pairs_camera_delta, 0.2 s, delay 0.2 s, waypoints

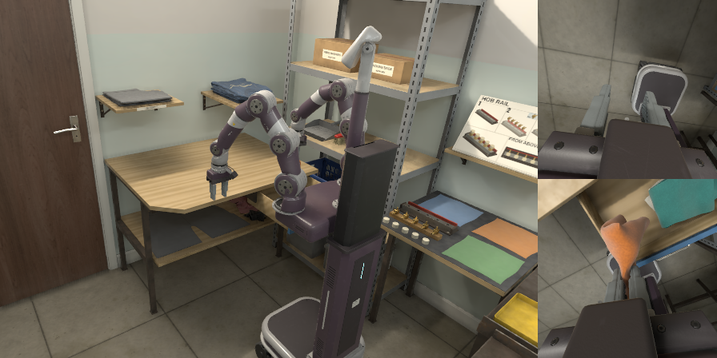R 126 -106 1942, -8 89 45, 93 -10 35, 10. L -217 69 1668, -8 88 46, 78 -23 58, 45. Base. Camera 1744, 6 -90 -43

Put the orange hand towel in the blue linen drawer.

R: position x=+6 y=+12 z=+11 rotation rx=-3.0 ry=+21.9 rz=+9.8 grip=-4 | L: position x=+0 y=+0 z=-1 rotation rx=+0.0 ry=-0.3 rz=+0.5 | base forward=+0 left=+0 turn_left=+0.0
